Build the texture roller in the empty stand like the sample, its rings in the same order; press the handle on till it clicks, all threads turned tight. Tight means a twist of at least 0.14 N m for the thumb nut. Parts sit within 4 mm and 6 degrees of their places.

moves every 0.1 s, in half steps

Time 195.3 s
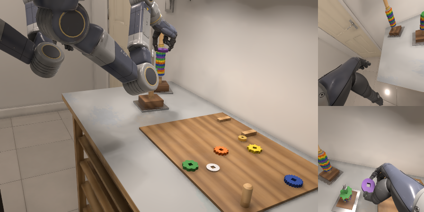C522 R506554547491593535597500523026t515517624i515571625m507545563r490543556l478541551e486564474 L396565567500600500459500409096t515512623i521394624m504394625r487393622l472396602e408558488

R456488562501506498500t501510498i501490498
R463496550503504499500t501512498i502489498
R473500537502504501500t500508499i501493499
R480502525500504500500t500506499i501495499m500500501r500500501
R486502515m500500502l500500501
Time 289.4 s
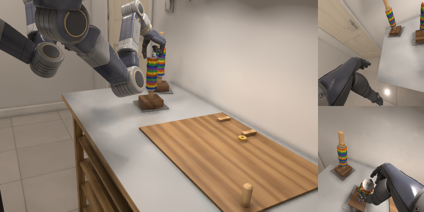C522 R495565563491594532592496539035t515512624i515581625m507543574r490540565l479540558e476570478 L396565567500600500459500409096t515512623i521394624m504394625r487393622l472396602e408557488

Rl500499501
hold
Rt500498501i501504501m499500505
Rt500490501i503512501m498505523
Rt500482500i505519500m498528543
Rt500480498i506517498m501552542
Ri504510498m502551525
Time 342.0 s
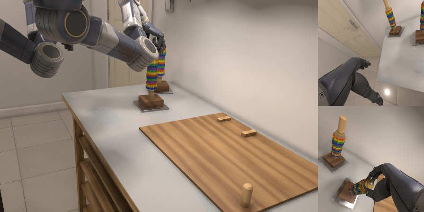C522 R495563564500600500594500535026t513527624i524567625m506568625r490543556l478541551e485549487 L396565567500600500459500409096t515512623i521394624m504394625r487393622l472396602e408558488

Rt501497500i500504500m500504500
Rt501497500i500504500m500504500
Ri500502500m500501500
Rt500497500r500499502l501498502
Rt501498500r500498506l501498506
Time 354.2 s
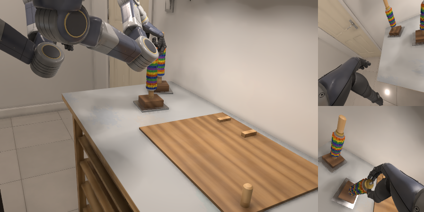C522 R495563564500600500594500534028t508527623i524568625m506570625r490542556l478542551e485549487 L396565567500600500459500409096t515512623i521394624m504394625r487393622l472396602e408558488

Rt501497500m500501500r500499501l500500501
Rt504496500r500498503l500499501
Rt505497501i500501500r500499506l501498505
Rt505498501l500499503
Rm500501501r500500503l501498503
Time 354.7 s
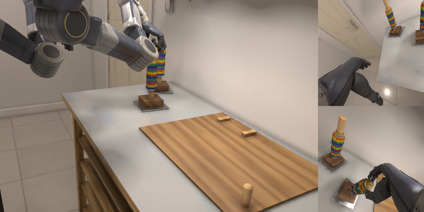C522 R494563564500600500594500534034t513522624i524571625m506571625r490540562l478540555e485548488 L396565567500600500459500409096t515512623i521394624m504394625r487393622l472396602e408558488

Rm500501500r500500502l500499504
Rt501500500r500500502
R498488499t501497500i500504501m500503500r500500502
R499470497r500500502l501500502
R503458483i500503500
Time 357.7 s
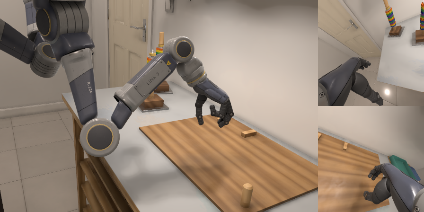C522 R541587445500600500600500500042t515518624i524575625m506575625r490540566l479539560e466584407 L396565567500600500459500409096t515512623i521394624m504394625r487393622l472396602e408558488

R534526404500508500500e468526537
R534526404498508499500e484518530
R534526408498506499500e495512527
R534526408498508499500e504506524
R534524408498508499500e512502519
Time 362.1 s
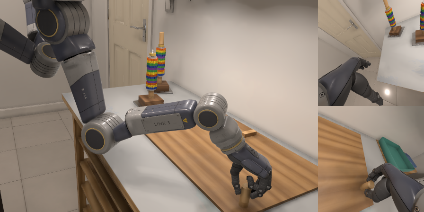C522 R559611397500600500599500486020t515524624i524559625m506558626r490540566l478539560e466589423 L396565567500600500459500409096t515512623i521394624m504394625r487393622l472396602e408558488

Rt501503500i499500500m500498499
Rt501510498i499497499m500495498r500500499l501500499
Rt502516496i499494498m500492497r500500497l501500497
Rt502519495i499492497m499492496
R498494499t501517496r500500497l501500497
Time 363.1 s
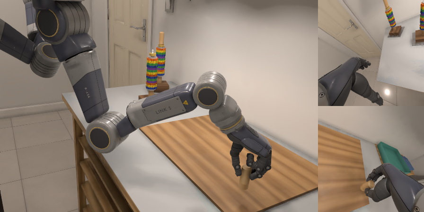C522 R557597401500600500599500489016t515527624i523559625m506557625r490540559l479540554e469588423 L396565567500600500459500409096t515512623i521394624m504394625r487393622l472396602e408558488

R468446581502484501500r500501498l500501498
R462458591502482501500
R461464593500482500500
R462464594500480500500r500501499l500501499
R462464594502480501500
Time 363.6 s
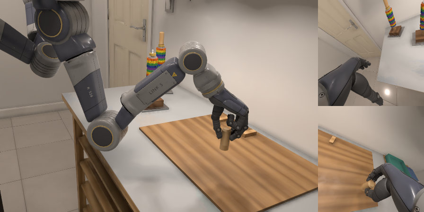C522 R547585426501600500600499506016t515527624i523559625m506557625r490541557l478541552e468589427 L396565567500600500459500409096t515512623i521394624m504394625r487393622l472396602e408558488

R461466593502482501500e507498509
R461466593502482501500t500517496r500501499
R462464594502482501500
R462464594500482500500
R461464593500480500500
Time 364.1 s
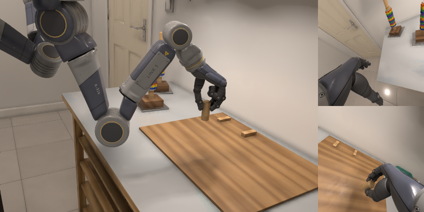C522 R537576453501600500597499523016t514527624i523558625m506557625r490542556l478542551e471588431 L396565567500600500459500409096t515512623i521394624m504394625r487393622l472396602e408558488

R461464593502480501500
R463462592502482501500
R462464594500482500500
R462464594500482500500e545470518
R462462594502482501500e564454490
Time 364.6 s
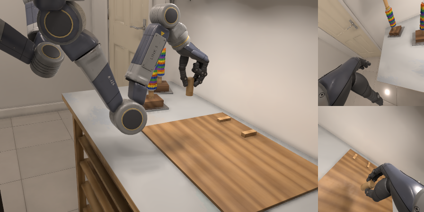C522 R528567477500600500592500539016t514527624i523558625m506557625r490542556l478542551e482582438 L396565567500600500459500409096t515512623i521394624m504394625r487393622l472396602e408558488

R462464591502482501500e571444487
R460466590502482501500e564444510
R461464593502480501500e550448537
R461464596502480501500e536452557
R460464595502482501500e524456565
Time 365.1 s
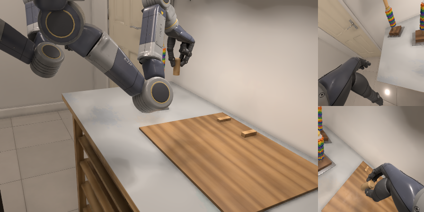C522 R517557506500600500583500556016t514527624i523558625m506557625r490542556l478542551e497567444 L396565567500600500459500409096t515512623i521394624m504394625r487393622l472396602e408558488

R461464593501482498500e517456569
R462464591501480498500
R462464591502482501500
R461466593502482501500
R461470596503482499500
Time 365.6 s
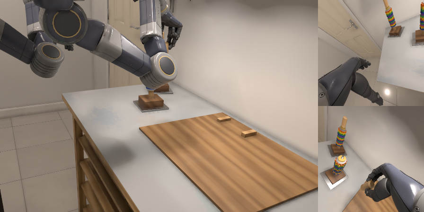C522 R507547533500600500571501570016t514527624i523558625m506557625r490542556l478542551e500554464 L396565567500600500459500409096t515512623i521394624m504394625r487393622l472396602e408558488

R460476595501482498500
R461484593500482500500
R464492583502484501500
R470498570503486499500e484478535
R477502554501488498500
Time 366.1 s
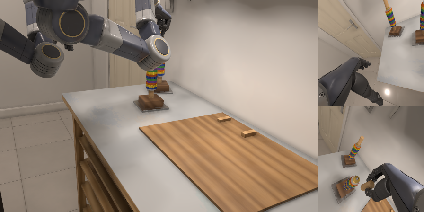C522 R498544555499600500560501580016t514527624i523558625m506557625r490542556l478542551e495545480 L396565567500600500459500409096t515512623i521394624m504394625r487393622l472396602e408558488

R484502539501492498500
R487502525503494499500t501518495m500492497r499501500
R492500514
R494500506
hold
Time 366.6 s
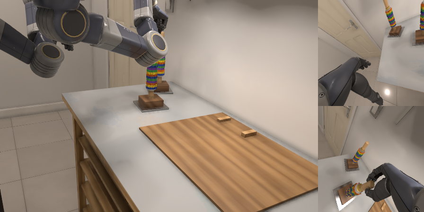C522 R495545564500600500555500583016t514527624i523558625m506557626r489543556l478542551e493543483 L396565567500600500459500409096t515512623i521394624m504394625r487393622l472396602e408558488

hold
hold
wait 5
R498500499
R502504501499500497500
R503506502500500496500
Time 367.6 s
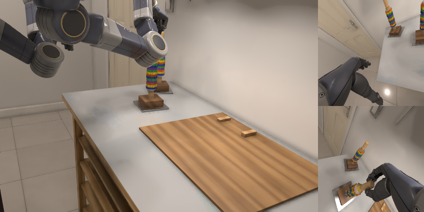C522 R495546565501600500555499583016t514527624i523558625m506557626r489543556l478542551e493543483 L396565567500600500459500409096t515512623i521394624m504394625r487393622l472396602e408558488

R500508500
R498508499
R497508498
R497508498
R498508499
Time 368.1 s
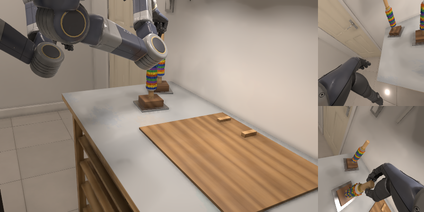C522 R495548565502600501555498583016t514527624i523558625m506557626r489543556l478542551e492545482 L396565567500600500459500409096t515512623i521394624m504394625r487393622l472396602e408558488

R498508499
R498506499
R497506498
R497504498
R498502499
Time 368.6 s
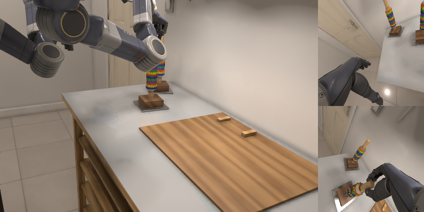C522 R495550565502600501555498583016t514527624i523558625m506557626r489543556l478542551e492547481 L396565567500600500459500409096t515512623i521394624m504394625r487393622l472396602e408558488

hold
hold
Rt502518495
hold
Rt502514496i499493497m500493497
Rt501506499i500497499m500497499
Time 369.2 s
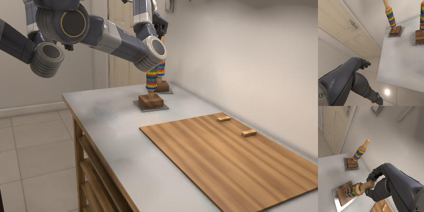C522 R495551565502600501555498583017t515526624i524558625m506557626r489543556l478542551e492547481 L396565567500600500459500409096t515512623i521394624m504394625r487393622l472396602e408558488

Rt500499500i500501500m500501500
Rt499498500i500502500m500502500
Rt499497500i499503500m500503500
Rt500496500i499504500m500504500
Rt500493500i500511500m500513500r500500503l500500502
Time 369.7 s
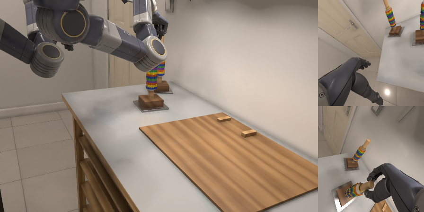C522 R495550565502600501555498583026t514522625i523563625m506562626r489543556l478542551e492547481 L396565567500600500459500409096t515512623i521394624m504394625r487393622l472396602e408558488

Rt501497500r500500504l500499503
Rt501500500r500499503l501497504
Rt501502500r500498506l501498505
Ri500501500l500500503
R497484498r500500502l500501503
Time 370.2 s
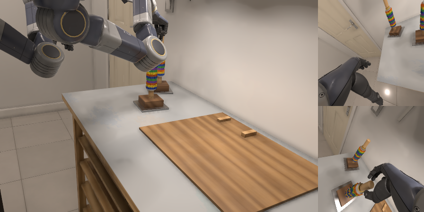C522 R495550565502600501555499583037t515521625i524572625m506573626r490541564l478540557e492547481 L396565567500600500459500409096t515512623i521394624m504394625r487393622l472396602e408558488

R497466498r500500502l501500502
R498456496504500500500l501500501
R496454495510500499500l501500501
R495466492512500500500r500499501l500500501
R497482493509500501500
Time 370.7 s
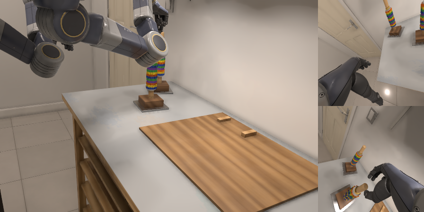C522 R495540564502600507555493583037t515521625i524572625m506573626r490540566l479540560e493543482 L396565567500600500459500409096t515512623i521394624m504394625r487393622l472396602e408558488

R498494496504500500500
hold
hold
Rt503502500i500503500
Rt525512499i501519500m500511502r500500502l501499501
Rt546533487i502542493m500538501r499505528l500500514
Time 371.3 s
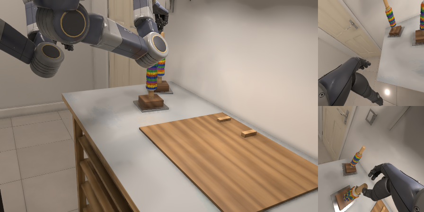C522 R495540564502600508555492583038t523524625i524579626m506575627r490540567l478539560e493544482 L396565567500600500459500409096t515512623i521394624m504394625r487393622l472396602e408558488

Rt547552471i503558478m499556493r496542553l494517537
Rt523561458i501544478m498562476r493595533l483559538
Rt494553460i500523484m498536481r494596499l481580509
Rt487531476i500509492l485560488
Rt491511492i500504497m499506495r500511492l496525485
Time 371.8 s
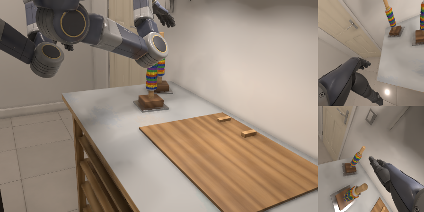C522 R495540564502600508555492583027t562601575i526639602m505646609r483639603l459615593e493544482 L396565567500600500459500409096t515512623i521394624m504394625r487393622l472396602e408558488

Rt496495505i494484514m499486509r500493506l499506495
Rt494480513i491450527m499435517r502458519l503484510
Rt485467513i492422522m501403487r505416500l510445514
Rt474458504i497430508m502421459r506415463l517424485
Rt472462494i501456497m502464458r505449450l514443460
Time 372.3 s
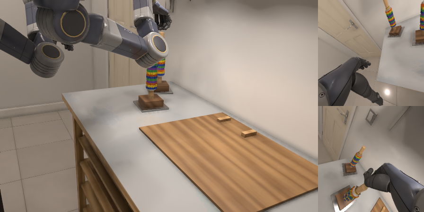C522 R495540564502600508555492583000t543571588i516565628m505551599r488553603l467561600e493544482 L396565567500600500459500409096t515512623i521394624m504394625r487393622l472396602e408558488

Rt480475495i501484497l511477464
Rt489487498m501498493
Rt496497497i500497499m500500494r500500494l501500494
R497500498503500499500t498498499
R498502496509498496500t498499497l500501497
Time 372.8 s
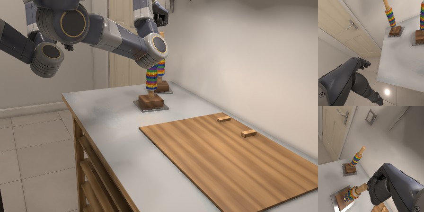C522 R495540564502599510555490583000t522544582i517548625m506544575r490540567l478539561e493544482 L396565567500600500459500409096t515512623i521394624m504394625r487393622l472396602e408558488

R497504493513498494500m500500499
R495504492516500493500e507524476
R495506492519500492500e505530473
R497506493519500492500
R497506493519498492500
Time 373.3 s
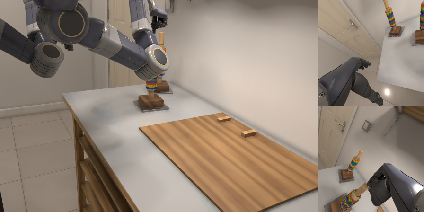C522 R495542563509596526553473580000t521544580i517548625m506544575r490540566l477539560e494553475 L396565567500600500459500409096t515512623i521394624m504394625r487393622l472396602e408557488

R497506493519498492500
R497506493516500493500
R496504495512500496500
R495502497508498498500
hold
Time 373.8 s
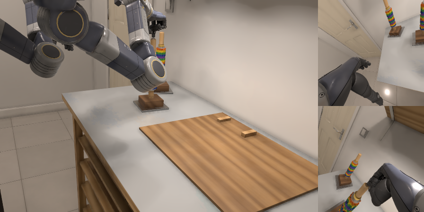C522 R495543563512592538551462577000t521544580i517548625m506544574r490540566l477539560e493561469 L396565567500600500459500409096t515512623i521394624m504394625r487393622l472396602e408557488

R498500499501500498500
hold
hold
R497500498
R497506498
R497510498
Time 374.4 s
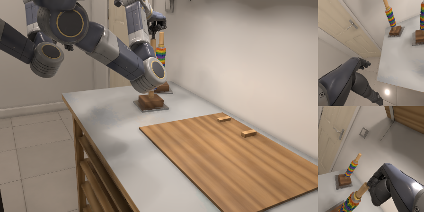C522 R495544563513592538551461577000t521544580i517548625m506544574r490540566l477539560e492561469 L396565567500600500459500409096t515512623i521394624m504394625r487393622l472396602e408557488

R498512499i500499500
R498514499
R497520501
R497524501
R499528502i500497499
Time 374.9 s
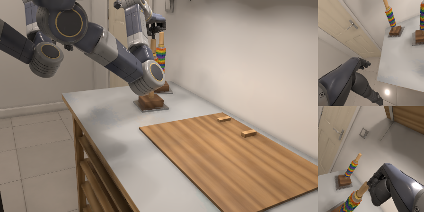C522 R495545563514591539550459576000t521544580i517550625m506544574r490540566l477539560e491563467 L396565566500600500459500409096t515512623i521394624m504394625r487393622l472396602e408557488

R499534502
R499538502
R501540503
Ri501494498
Ri501493498
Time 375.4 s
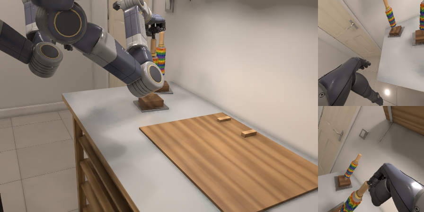C522 R494545562515590541550457576000t521544580i517552626m506544574r490540566l477539560e491564467 L395565566500600500459500409096t515512623i521394624m504394625r487393622l472396602e408558488

hold
Ri501493498
R502530504488500504500i502491497
R502510504483502509500i502490497
R504486498479502508500i502489496
R508460484476502509500i501491497
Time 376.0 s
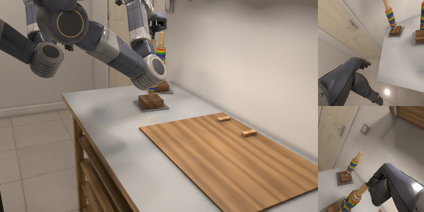C522 R496544562511595530552469579000t521544580i518543623m506544574r490540566l477539560e493559471 L396565567500600500459499409096t515512623i521394624m504394625r487393622l472396602e408558488

R512446456480502507500i500497499
R516462423484502504500i499502501
R523484404487502502500i499504502e527494463
R527494404490500501500i500502501
R526496413490500501500i499503501
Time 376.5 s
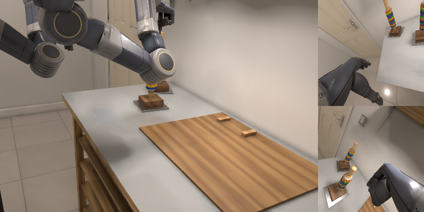C522 R501537542508598518554480582000t521544580i518546624m506544574r490540566l477539560e499553466 L396565566500600500459500409096t515512623i521394624m504394625r487393622l472396602e408558488

R522498425490502501500
R516498438491502499500e516498465
R510498452493500500500e520488463
R507496465e519488465
R504498477497500501500e514490473
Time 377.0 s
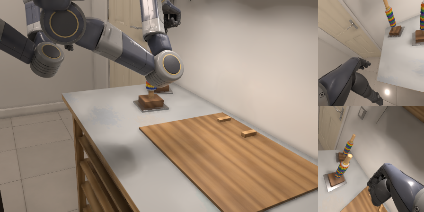C522 R506537525508599512555486582000t521544580i517548624m506544574r490540566l477539560e504552456 L396565567500600500459500409096t515512623i521394624m504394625r487393622l472396602e408557488

R500498488e509490485
R498498496
hold
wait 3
Rt500501501i500502501
Rt500499516i499516504m500501509r500499504
